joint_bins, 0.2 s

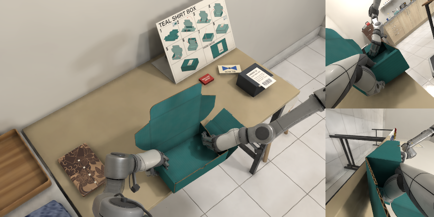R joints 50 53 -94 98 -51 -27 56, 625 -112 32, 85 -1 -53, 3 100 3, 0, tips 17 42 133, 24 56 134, 5 55 135, -11 55 131. L joints 74 46 -118 70 5 45 56, 633 135 32, -2 -24 -97, 9 97 -24, 8, tips 17 -41 132, 24 -65 135, 6 -65 133, -11 -67 131. Torso joints 761. Base. Camera 151 529 1148, 49 -41 -77, -64 -77 1

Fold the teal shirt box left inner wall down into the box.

128 128 128 128 128 128 128 0 128 128 128 128 128 128 128 128 128 128 128 128 128 128 128 128 128 128 128 1 128 127 128 128 128 128 128 128 128 128 130 127 128 128 128 128
